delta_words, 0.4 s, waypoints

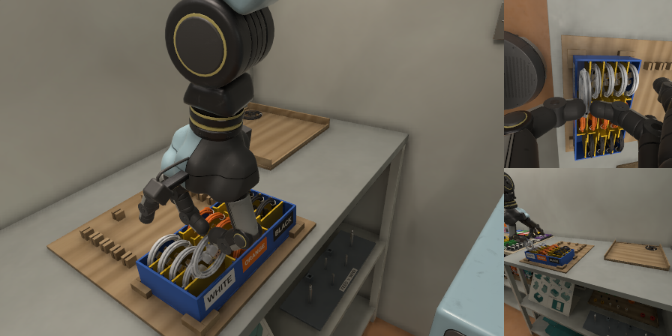R -79 328 399, -17 98 12, -78 -21 59, 4, tips 0 -15 158, 30 95 176, 0 12 160, -30 95 177. Base. Camera 1339, -3 49 87, 100 5 0

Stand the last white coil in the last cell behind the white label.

R left 3 down 30 away 4 tipaway 0 close 4t500507496i500500500m500489494r500500500 B500500500
